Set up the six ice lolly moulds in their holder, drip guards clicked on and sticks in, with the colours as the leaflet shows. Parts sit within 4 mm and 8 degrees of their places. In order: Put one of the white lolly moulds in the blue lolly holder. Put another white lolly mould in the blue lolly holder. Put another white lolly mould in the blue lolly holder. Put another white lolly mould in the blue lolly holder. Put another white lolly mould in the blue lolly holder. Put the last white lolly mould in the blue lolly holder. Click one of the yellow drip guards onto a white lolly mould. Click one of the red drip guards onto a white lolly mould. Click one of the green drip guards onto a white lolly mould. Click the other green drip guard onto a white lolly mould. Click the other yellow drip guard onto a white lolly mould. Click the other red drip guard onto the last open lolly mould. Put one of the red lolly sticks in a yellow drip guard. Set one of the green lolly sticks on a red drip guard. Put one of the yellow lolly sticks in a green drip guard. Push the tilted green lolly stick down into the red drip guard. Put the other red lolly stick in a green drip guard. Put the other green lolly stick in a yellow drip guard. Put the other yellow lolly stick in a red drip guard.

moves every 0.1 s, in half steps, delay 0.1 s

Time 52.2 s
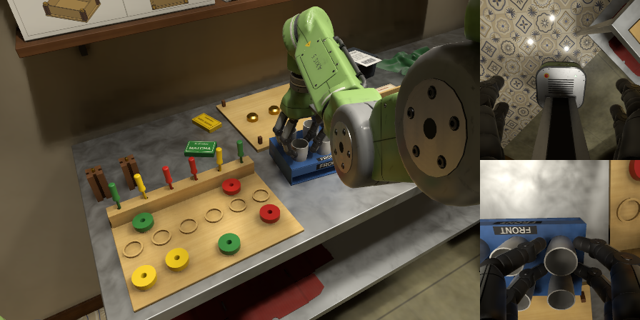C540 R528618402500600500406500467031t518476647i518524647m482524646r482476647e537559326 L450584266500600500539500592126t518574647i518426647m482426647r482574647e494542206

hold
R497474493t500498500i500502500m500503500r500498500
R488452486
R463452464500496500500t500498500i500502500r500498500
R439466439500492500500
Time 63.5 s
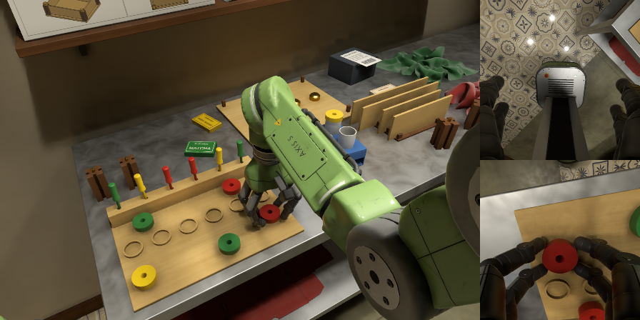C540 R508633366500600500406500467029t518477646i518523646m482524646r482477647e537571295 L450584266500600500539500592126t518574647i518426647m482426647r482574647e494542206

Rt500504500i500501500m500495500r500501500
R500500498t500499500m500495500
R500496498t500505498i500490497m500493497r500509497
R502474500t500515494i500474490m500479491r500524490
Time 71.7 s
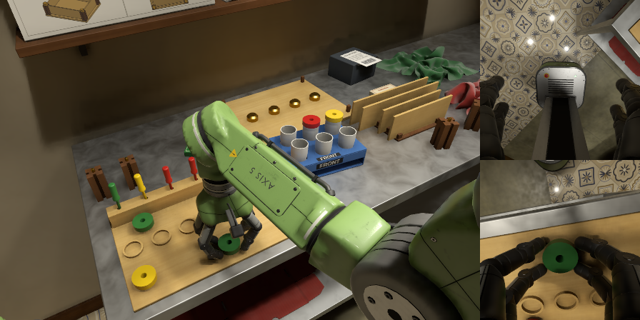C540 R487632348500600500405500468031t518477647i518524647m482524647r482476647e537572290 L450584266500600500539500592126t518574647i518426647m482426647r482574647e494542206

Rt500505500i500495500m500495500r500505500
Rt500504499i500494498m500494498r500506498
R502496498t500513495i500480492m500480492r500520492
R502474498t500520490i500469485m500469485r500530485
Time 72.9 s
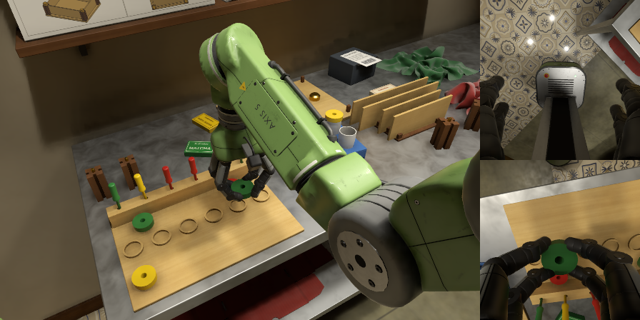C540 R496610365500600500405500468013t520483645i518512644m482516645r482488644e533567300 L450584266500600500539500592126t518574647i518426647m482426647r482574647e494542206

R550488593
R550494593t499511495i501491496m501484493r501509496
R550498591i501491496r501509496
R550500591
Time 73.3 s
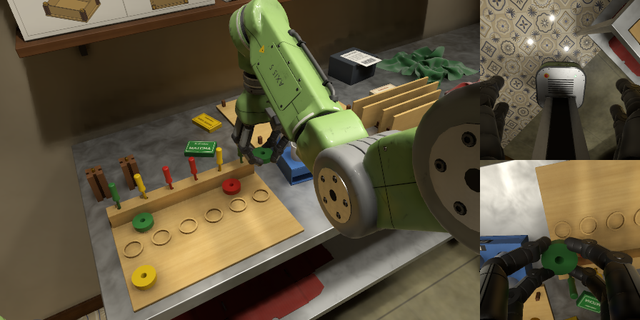C540 R506607386500600499405500468013t520483645i518512644m482516645r482488644e531562315 L450584266500600500539500592126t518574647i518426647m482426647r482574647e494542206

R548500593t498513495i501491496m501483493r501510496
R548502593t498514494i501489495m501481492r501511495
R546504589i501489495m501481491r501512495
R536512569
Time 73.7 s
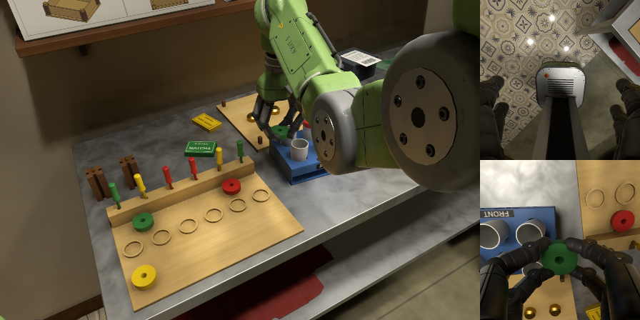C540 R517608406500600499405500468013t519483645i518512644m482516645r482488644e532556332 L450584266500600500539500592126t518574647i518426647m482426647r482574647e494542206

R525516545i501489496m501481491r501511495
R511512520i501489496m501480491r501512495
R503502505
Ri501488495m501480491r501512495
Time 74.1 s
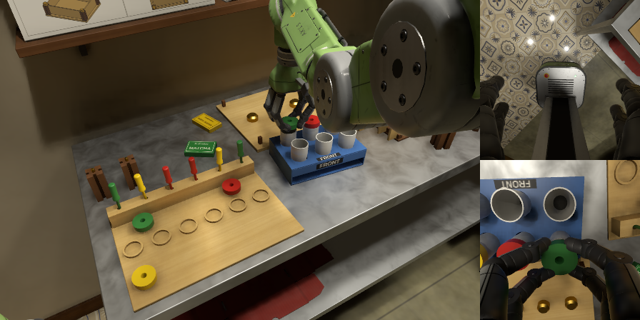C540 R523611417500600499405500468013t519483645i518512644m482516645r482488644e534550341 L450584266500600500539500592126t518574647i518426647m482426647r482574647e494542206

Ri501488495m501480491r501512495
R501500496i501489495m501480491r501512495
R500506498i501489495m501480491r501512495
R498510498t499518492i501485494m501476489r501516493
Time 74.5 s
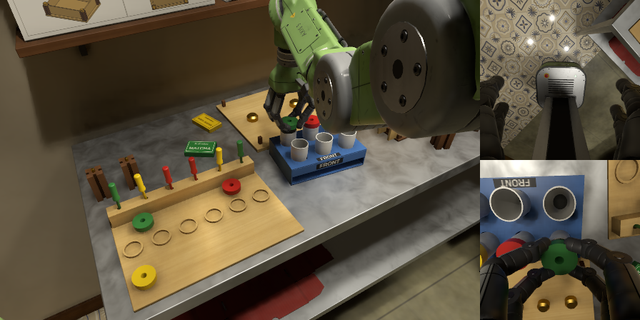C540 R523611417500600500405500468013t519483645i518512644m482516645r482488644e534551341 L450584266500600500539500592126t518574647i518426647m482426647r482574647e494542206

R498512498t499523488i501478489m501469483r501523488
R501516496t499524488i501477488m501468482r501524487
R501520496i502477488m501468482r502523488
R501528494t498522489i502478489m502469483r502522489
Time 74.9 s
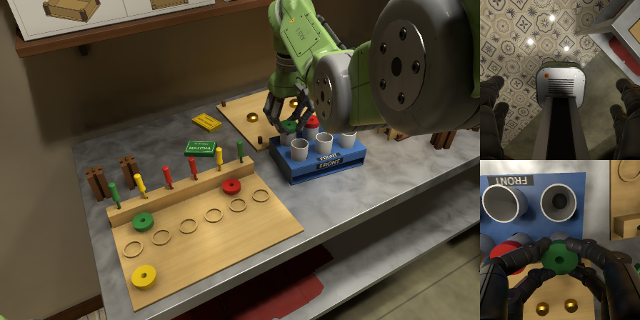C540 R522614417500600500405500468011t520484644i518511643m482515644r482489643e534551341 L450584266500600500539500592126t518574647i518426647m482426647r482574647e494542206

R501536494i502478489m502469483r502523488
R503542494t499522490i500474486r500527485
R503542494
R503540494t499517493i500480491m500476489r500521490
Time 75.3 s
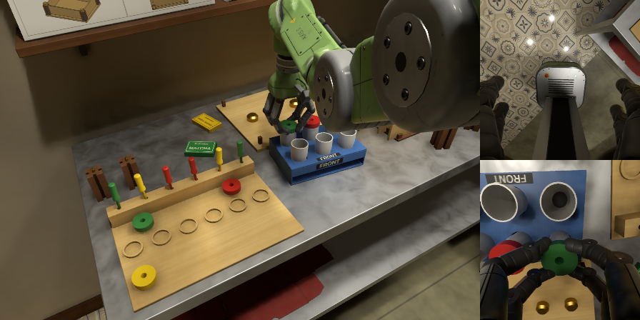C540 R522614417500600502405501468012t520484645i518512642m482515644r482488643e534550342 L450584265500600500539500592126t518574647i518426647m482426647r482574647e494542206

R503526494t499506498i500492498m500491497r500508498
R503512492t500499500i500500501m500500501r500500501
R501508494t500499500m500501500
R501504494t499498500i500500499m500502500r500499500
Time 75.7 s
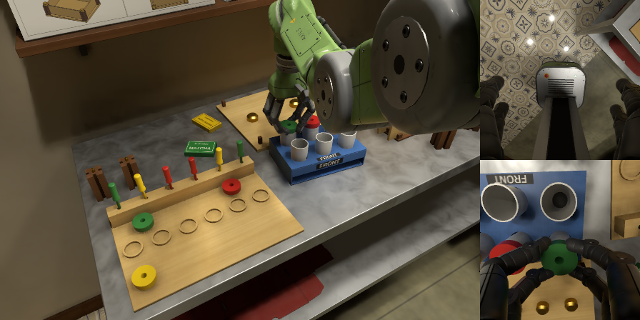C540 R522614417500600501405501468015t520483645i518514643m482516644r482486643e534551341 L450584266500600500539500592126t518574647i518426647m482426647r482574647e494542206

Rt499497500i500501500m500502500
Rt499494500i500506501m500507500r500496499
Rt499491501i500509502m500509501r500492501
Rt499491501i500511503m500511501r500489502
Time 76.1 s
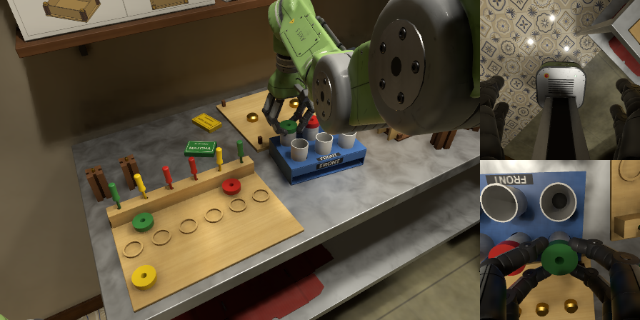C540 R522614417500600500405500468023t519479645i518518643m482519645r482482644e534551341 L450584266500600500539500592126t518574647i518426647m482426647r482574647e494542206

Rt499496501i500509503m500506502r500490503
Rt500500501i500504502m500502501r500496502
R503496496i500500501
Ri500499500
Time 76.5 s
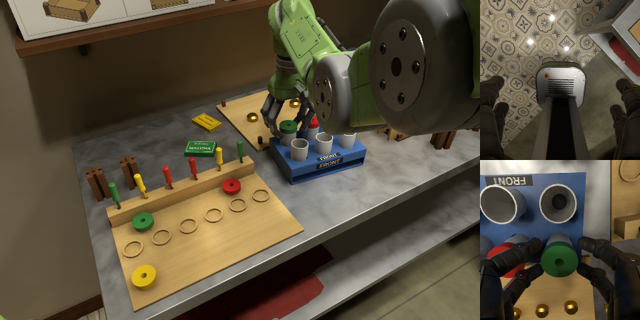C540 R522615417500600500405500468041t518472646i518529646m482528646r482471647e534551340 L450584266500600500539500592126t518574647i518426647m482426647r482574647e494542206

Rr500501500
hold
hold
R495472493t500499500
R484448485500498500500
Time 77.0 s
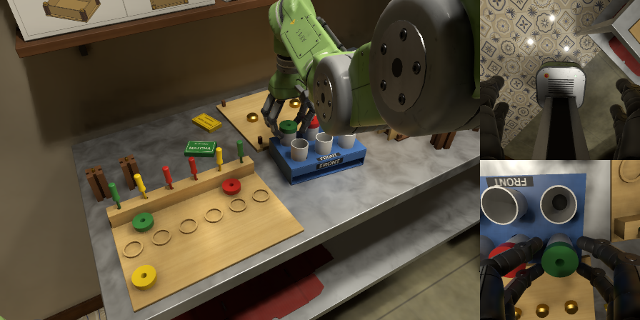C540 R523614417500600500405500468039t519473647i518528647m482528646r482472647e534551340 L450584266500600500539500592126t518574647i518426647m482426647r482574647e494542206

R457446467
R427460448500496500500
R411472437500496500500
R407480434498496500500
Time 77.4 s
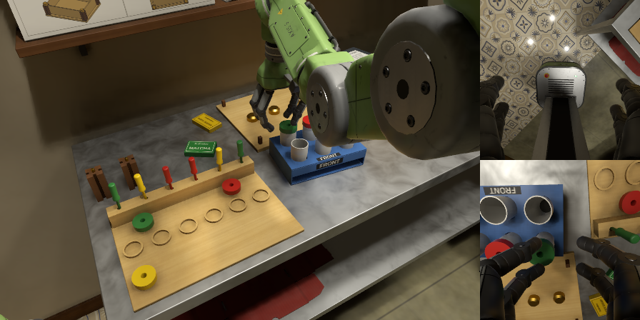C540 R514605411500600501406501466040t519472647i518528647m482528646r482472647e530553336 L450584266500600500539500592126t518574647i518426647m482426647r482574647e494542206

R407488434498496502500
R407494434498496502500
R407496434498494500500
R407496434
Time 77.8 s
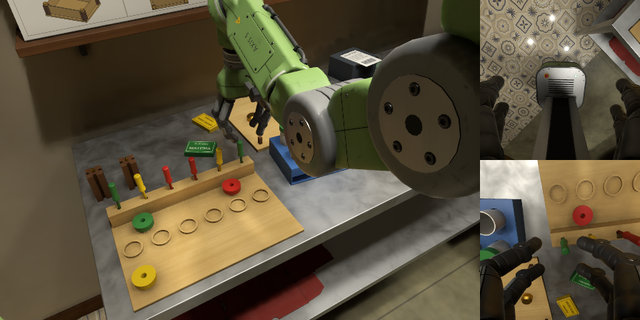C540 R494602398500600501407501464040t519472647i518528647m482528646r482472647e523556328 L450584266500600500539500592126t518574647i518426647m482426647r482574647e494542206

R409498435500496502500
R407498434500496502500
R408498432500496502500
R409500435500496502500
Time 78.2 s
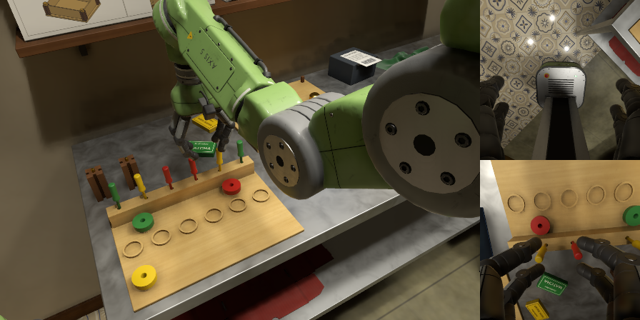C540 R474602384501600500408501461040t519472647i518528647m482528646r482472647e516557322 L450584266500600500539500592126t518574647i518426647m482426647r482574647e494542206

R409502435500494502500
R409504435
R413512437500496500500
R420526443500496502500
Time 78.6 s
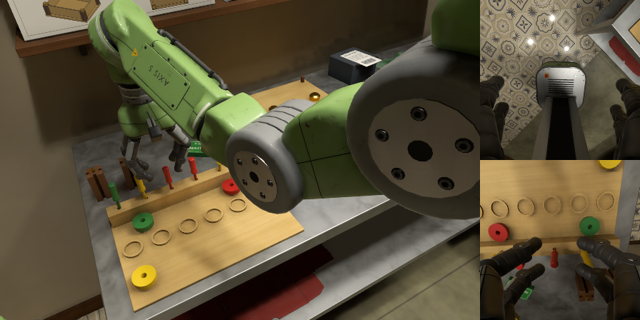C540 R454603371501600501409501458040t519472647i518528647m482528646r482472647e508556318 L450584266500600500539500592126t518574647i518426647m482426647r482574647e494542206

R451558464500496502500
R484588485500496502500
R500588498
R504566501
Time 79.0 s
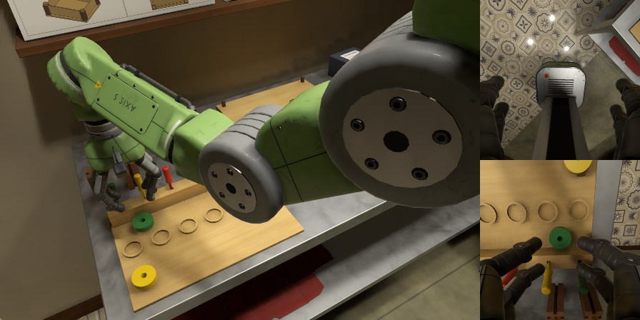C540 R442615363501600500411501455040t519472647i518528647m482528646r482472647e502557316 L450584266500600500539500592126t518574647i518426647m482426647r482574647e494542206

R504536501
hold
hold
hold
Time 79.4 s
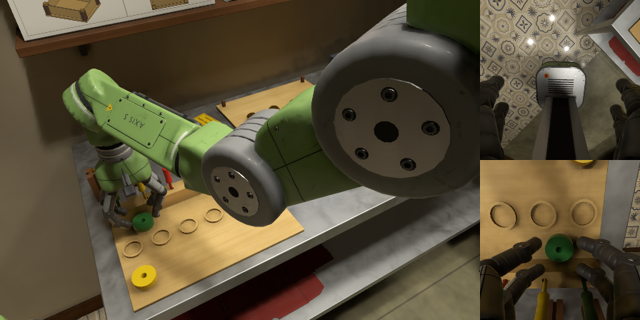C540 R442624363500600500411500455040t519472647i518528647m482528646r482472647e503558315 L450584266500600500539500592126t518574647i518426647m482426647r482574647e494542206

R502498498500498500500
hold
R502508500
R504526503
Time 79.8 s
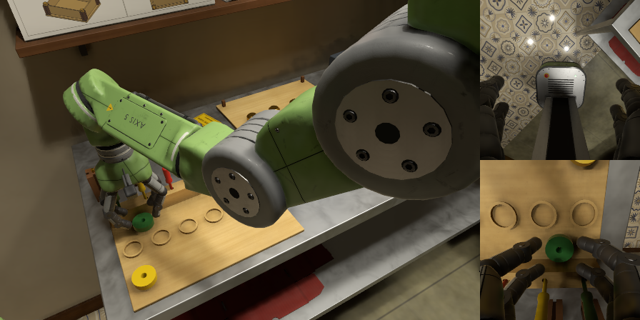C540 R442624363500600500411500454040t519472647i518528647m482528646r482472647e503558315 L450584266500600500539500592126t518574647i518426647m482426647r482574647e494542206

R504534501
R502532500
R500522498t500506500i500495500m500495500r500506500
R500512498t500511500i500489500m500489500r500511500
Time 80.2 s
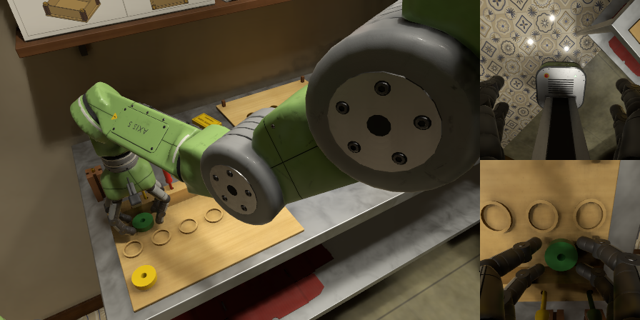C540 R442631364501600500411500454040t519472647i518528647m482528646r482472647e502557316 L450584266500600500539500592126t518574647i518426647m482426647r482574647e494542206

R500504498t500504499i500494499m500495499r500506499
Rt500512496i500481494m500482494r500519494
Rt500520491i500472487m500471487r500530486
Rt500518493i500475489m500473489r500528488
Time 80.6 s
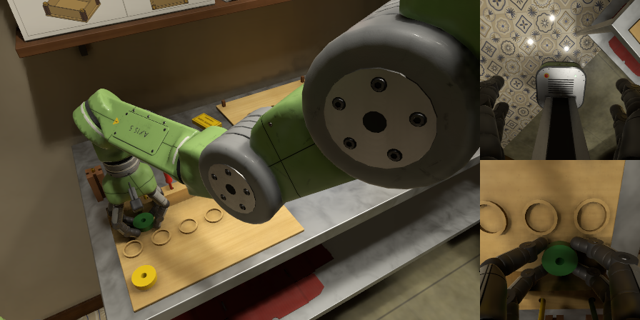C540 R442633364500600500411500454023t519480646i518519646m482521646r482479646e502557316 L450584266500600500539500592126t518574647i518426647m482426647r482574647e494542206

R502484498t499514494
R502456498t499510496i500479491m500476490r500527488
R504428501t499509496i500481492m500477491r500526489
R512406502500502500500t499510496i500480491m500476490r500527488
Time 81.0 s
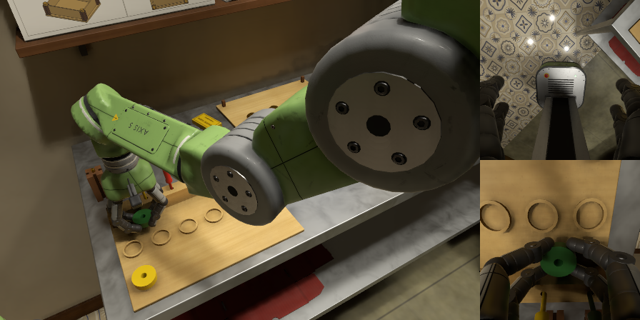C540 R442629364500600500411500454013t520486644i518515644m482519645r482479646e503558316 L450584266500600500539500592126t518574647i518426647m482426647r482574647e494542206

R533404509500504500500t499512494i500477489m500474488r500529486
R561422522t499514494i500475488m500471487r500532485
R584450534498504498500
R597472542498504498500
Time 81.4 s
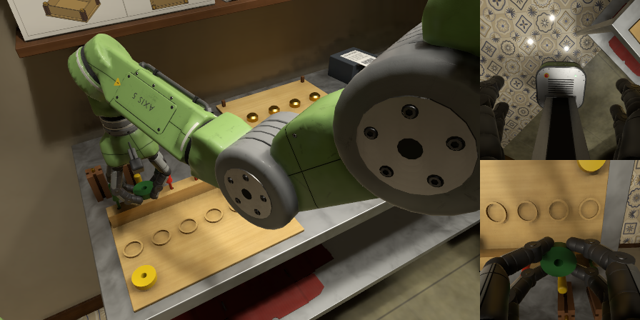C540 R449611366499600501410500456012t520486644i518515644m482519645r482479646e507558315 L450584266500600500539500592126t518574647i518426647m482426647r482574647e494542206

R604488543t498513494i500476488m500472487r500531485
R606496544500504498500t498512494i500477489m500473488r500530486
R605498541
R605498541500504498500t499511495i500480491m500474489r500529487
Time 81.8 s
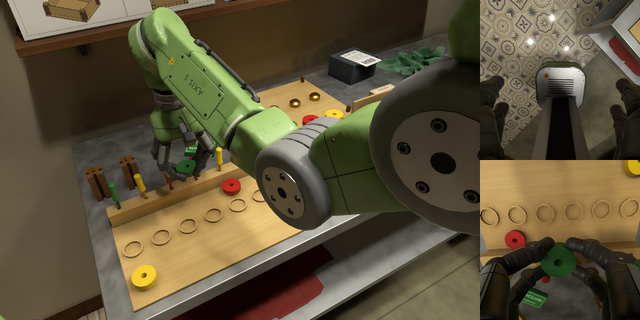C540 R470607375499600500409499458010t520487644i518513644m482519645r482479646e518561316 L450584266500600500539500592126t518574647i518426647m482426647r482574647e494542206

R605500541
R604500543500504498500t499510495m500475489
R604498543500504498500i500481491
R605498541500504498500
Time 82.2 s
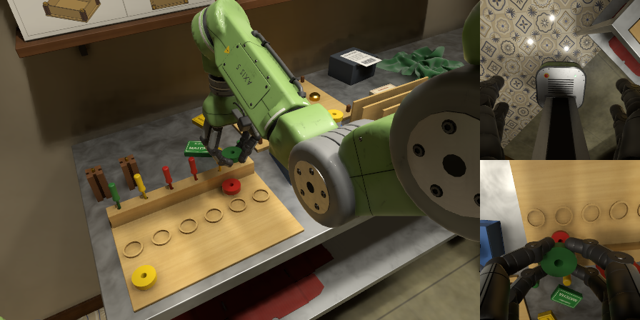C540 R493607385499600500408499460010t520487644i518513644m482519646r482479646e526562317 L450584266500600500539500592126t518574647i518426647m482426647r482574647e494542206

R603498541500504498500
R603498541500504498500
R603498541
R603498541500504498500t499505498i500487495m500482493r500521492
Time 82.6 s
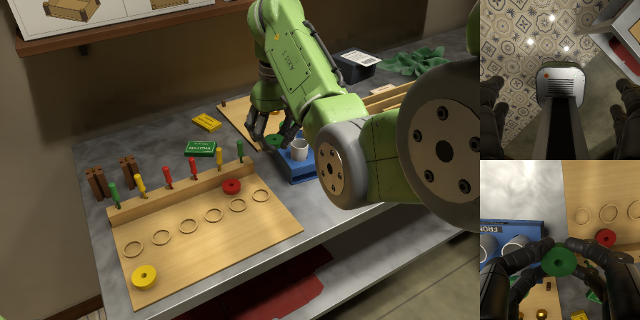C540 R515607394499600500407499463010t520487643i518514644m482519646r482479646e533561321 L450584266500600500539500592126t518574647i518426647m482426647r482574647e494542206

R602496543t499507497i500485493m500479491r500524490
R603498541502504498500t499509496i500482492m500477490r500527489
R603500541t499512495i500479490m500474488r500530487
R603502541502504498500
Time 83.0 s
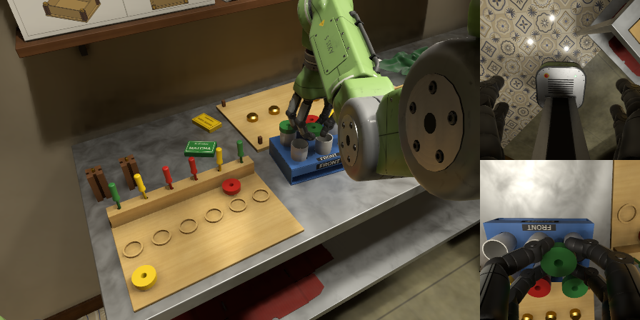C540 R537607403500600500406500465011t520487644i518514644m482519646r482479646e540558328 L450584266500600500539500592126t518574647i518426647m482426647r482574647e494542206

R590508535
R565518525t499511495i500480490r500529487
R538518514
Rt499510495i500481491m500475489
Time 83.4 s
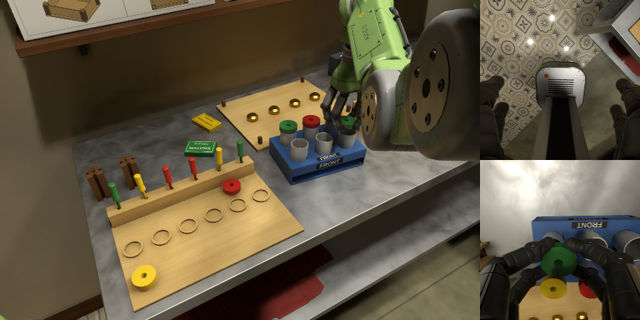C540 R556610411500600500406500467010t520487644i518513644m482519645r482479646e547554335 L450584266500600500539500592126t518574647i518426647m482426647r482574647e494542206

hold
Rt499504499i500489496m500483494r500520493
hold
Rt499505498i500488495r500521492
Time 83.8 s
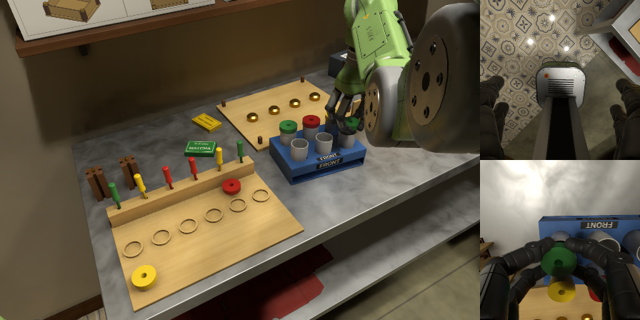C540 R557611412500600500406500467011t520487644i518514644m482519646r482479646e548554335 L450584266500600500539500592126t518574647i518426647m482426647r482574647e494542206

Ri500489495r500521492
R500504498
R498510498t499507497i500486494m500481492r500523491
R498514498t499510495i500482491m500477489r500527488
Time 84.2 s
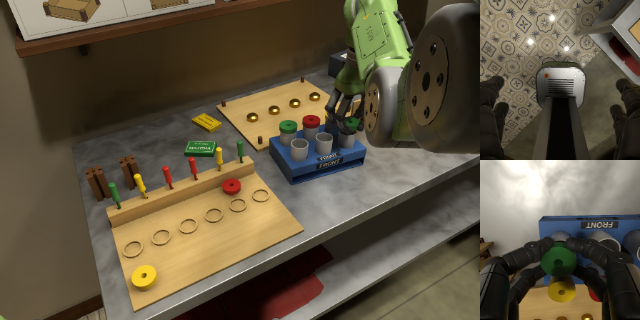C540 R557611412500600501406501467011t520486644i518514644m482519646r482478647e548554335 L450584266500600500539500592126t518574647i518426647m482426647r482574647e494542206

R498516498i500481491m500476489r500528487
R501522496
R501530496t499512494i500478489m500472487r500531486
R501538496t499515493i500475487m500469485r500534484
